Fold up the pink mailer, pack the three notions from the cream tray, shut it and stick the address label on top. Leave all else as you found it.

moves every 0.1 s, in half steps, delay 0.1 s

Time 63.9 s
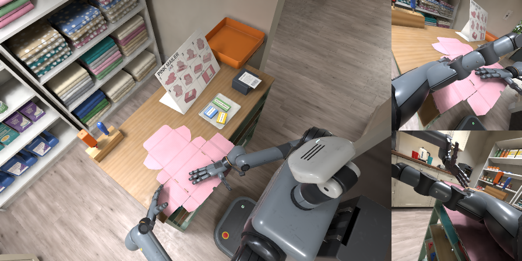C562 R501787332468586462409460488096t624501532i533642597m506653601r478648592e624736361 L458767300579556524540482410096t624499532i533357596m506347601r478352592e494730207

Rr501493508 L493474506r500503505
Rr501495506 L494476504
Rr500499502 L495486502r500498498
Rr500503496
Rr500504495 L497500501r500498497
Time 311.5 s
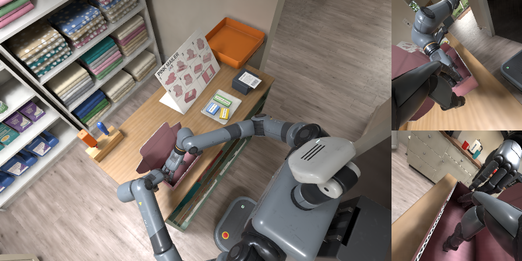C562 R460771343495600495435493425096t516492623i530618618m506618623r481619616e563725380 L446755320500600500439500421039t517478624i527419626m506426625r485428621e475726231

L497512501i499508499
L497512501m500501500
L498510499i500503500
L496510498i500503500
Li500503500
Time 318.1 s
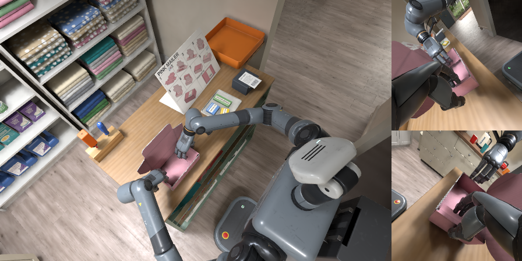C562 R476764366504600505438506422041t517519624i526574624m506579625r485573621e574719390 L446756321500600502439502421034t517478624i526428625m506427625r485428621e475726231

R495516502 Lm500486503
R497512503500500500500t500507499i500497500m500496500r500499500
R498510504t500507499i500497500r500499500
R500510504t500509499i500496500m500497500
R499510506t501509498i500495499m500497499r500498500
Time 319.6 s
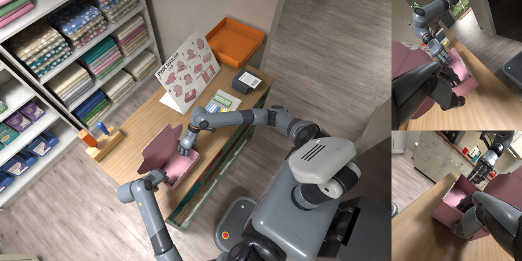C562 R477767369492599490438487423019t517532622i525567624m506568624r486567620e581723389 L445756321500600502439502421033t517478624i526429624m506428624r485428621e475726231

R498504504489500510500t501515496i499489497m500495499r500498500
R499504502487500509500t502515495i499488497m500495499 Li499508498
R497502501488500508500t502516495i499487497m500494499r500497499
R497502501491500505500t502517495i499486496m500494498r500496499
Rt502517494m500493497
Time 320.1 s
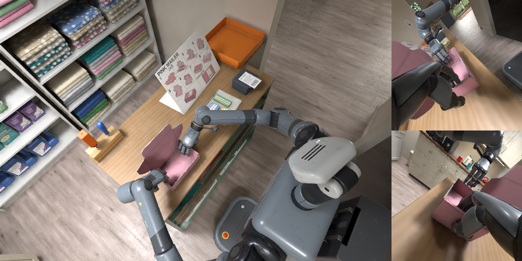C562 R477767369485597481439475424017t517533622i525566625m506567624r486567621e584725387 L445756321500600502439502421033t517478624i526429624m506428624r485428621e475726231

Rt502518494i499486495 Li499508499
Rt502519493i499485495m500493497 Lm500484504
hold
Rt503521492i499484494m500493497r500496499
Li499508498
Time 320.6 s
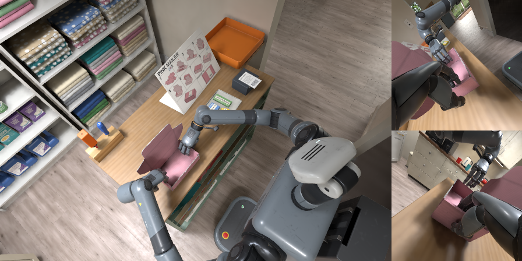C562 R477767369485597481439475424016t516534622i525566624m506566624r486566621e584725387 L445756321500600502439502421033t517478624i526429625m506428625r485428621e475726231

hold
hold
Li499507498
hold
R495502498t503521492i499488496r500497499
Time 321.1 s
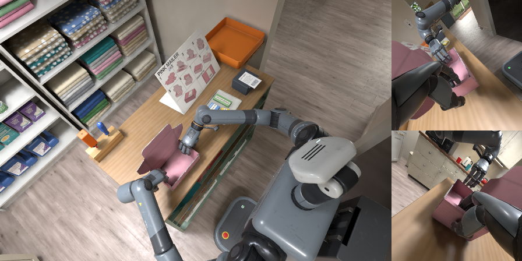C562 R478767369485597481439475425012t516535621i525562623m506563623r486564620e584725387 L445756321500600502439501421033t517478624i526429625m506428624r485428621e475726231

L499518497496500500500
hold
Rr500498500
hold
Rt503519493 Li499507499
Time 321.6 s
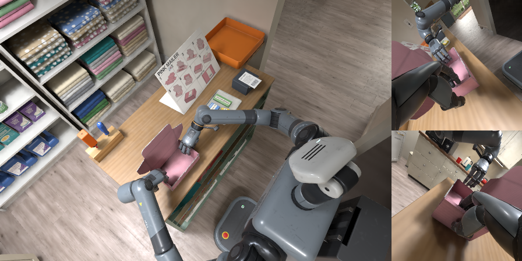C562 R478767369484597481439475425010t516536621i525562623m506563623r486563620e584725387 L445756321499600502439501421033t517478624i526429624m506428624r485428621e475726231

Rr500497499 L499508497t500506500i500501499m500478503r500495500
L499492497t500511500i501494500m500472502r499489500
L503482508t500516500i501486500m500466500r499484500
Rt502517493i499486495m500494499 L508480526501502498500t500518500i502478501m500485497r499484500
Rt502517494 L519484539t500518500i502481501m500496498r499484500
L526490545501502498500t500518499i502480499m500498499r499485500
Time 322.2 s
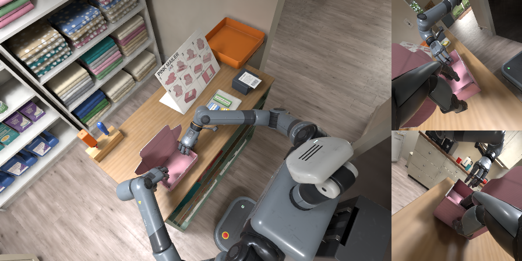C562 R477768369485597480439475424004t517540620i525561623m506561622r486562620e584725387 L446753324501600501439501421075t517496624i527412625m506396625r484410621e473725234

Rt503518493i499485495m500494498r500498500 L529494544t500514498i501486498m500496500r499486500
Rm500493497 L530498544i501491498r499490500
Rt503519492i499484494m500492497 L531500543
L532500541
Rr500497499 L532504541502500501500
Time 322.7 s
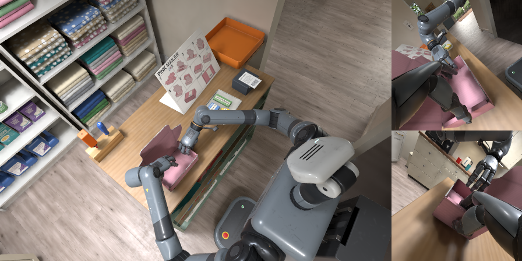C562 R477768369485597480439475425004t516540621i525560624m506561623r486562620e584725387 L455752335501600501438501422096t517513622i529394623m506393625r482393621e473726242

L533514539
L526526534
L519538526
L514546517
L510548511
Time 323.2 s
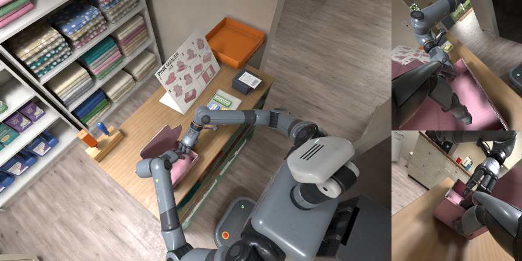C562 R477768369485597480439475425004t516540621i525560624m506560623r486561620e584725387 L462759344501600501438502422096t517513622i529394623m506393625r482393621e476729246

L508546510
L509544513m500496499
L510538518500500500500
L511534518m500493498
L508528517m500493498
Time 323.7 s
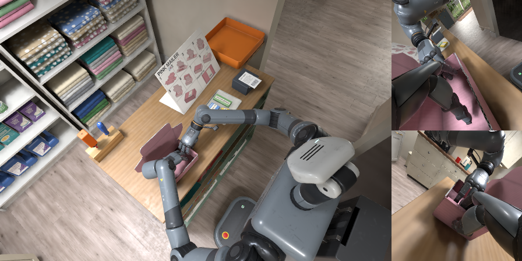C562 R477767370484597480438475425004t517539622i525560624m506559623r486561620e584725387 L464769346501600502437502422096t517513622i529394623m506397626r482393621e478731247

L503522512m500493498
L500516509m500494498
L501516507
L501514507m500495498
Rt503519492i499486494m500493496r500498499
